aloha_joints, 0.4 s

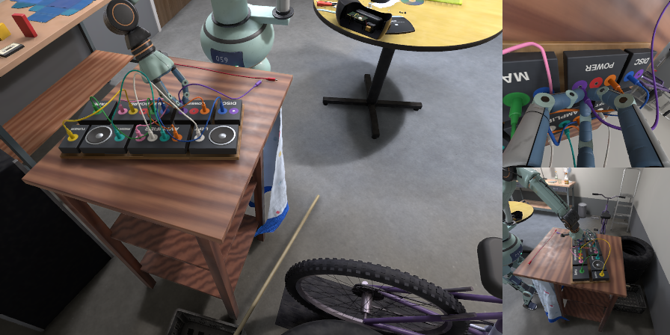R joints 8 30 92 39 53 -110, 545 46 941, 12 48 -87, 19 85 49, 6, tips 0 -12 145, 10 5 145, -10 4 145. Torso joints 244. Base. Camera 1146 456 1478, -60 -21 -77, -27 96 -5
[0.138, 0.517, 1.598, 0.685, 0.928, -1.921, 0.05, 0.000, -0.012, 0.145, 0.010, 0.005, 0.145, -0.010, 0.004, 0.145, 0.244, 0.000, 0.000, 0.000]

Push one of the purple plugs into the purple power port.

[0.138, 0.525, 1.599, 0.690, 0.921, -1.928, 0.00, 0.000, -0.001, 0.140, -0.008, -0.005, 0.134, 0.008, -0.004, 0.134, 0.244, 0.000, 0.000, -0.001]
